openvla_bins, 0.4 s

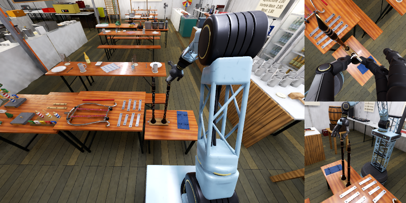R 158 -183 955, -27 40 88, 75 -49 45, 17, tips 0 -22 175, 30 90 178, 0 19 178, -30 90 178. Base. Camera 1207, 0 -70 -71

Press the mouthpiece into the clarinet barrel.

130 126 127 128 128 128 2 128 141 120 128 130 127 128 111 114 128 130 127 128 128 128
